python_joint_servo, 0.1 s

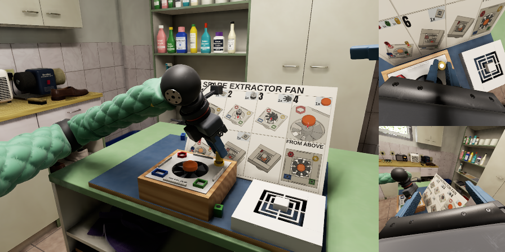R joints 56 35 -5 117 -82 71 -29, 692 -212 1265, 35 93 -7, 88 -30 37, 110. L joints 78 40 -59 131 -111 99 58, 648 69 998, 47 -20 -86, -39 -92 -1, 19. Torso joints 502. Camera 134 -225 1263, 76 57 -32, 60 -80 -2
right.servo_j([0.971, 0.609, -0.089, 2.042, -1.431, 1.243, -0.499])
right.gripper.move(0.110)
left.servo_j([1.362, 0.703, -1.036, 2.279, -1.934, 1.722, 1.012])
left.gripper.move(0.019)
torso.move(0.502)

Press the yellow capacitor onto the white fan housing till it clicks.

left.servo_j([1.360, 0.707, -1.035, 2.279, -1.934, 1.720, 1.008])
left.gripper.move(0.000)
